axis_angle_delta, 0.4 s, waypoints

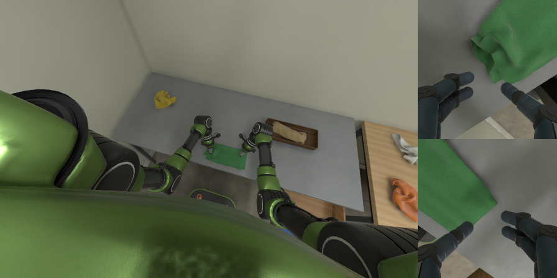R 472 -107 903, 13 -9 -99, 82 -56 15, 37, tips 0 -28 146, 12 27 147, -12 27 146. L 429 140 879, 4 7 -100, -73 -68 -8, 36, tips 0 27 145, 12 -26 147, -12 -27 147. Base. Head 18 66. Camera 91 19 1804, 39 13 -91, 30 -95 0

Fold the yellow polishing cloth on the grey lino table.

right position: -1.6 2.4 2.2; rotation: 0.31 -0.30 -0.90 27.7; gripper: 3.8; thumb: 0.0 0.0 -0.1; index: 0.0 0.0 0.0; middle: 0.0 -0.1 0.0
left position: -0.2 -0.2 3.5; rotation: -0.25 -0.51 0.82 23.0; gripper: 3.6; thumb: 0.0 0.0 0.0; index: 0.0 0.0 0.0; middle: 0.0 0.0 0.0
base: 0.0 0.0 0.0
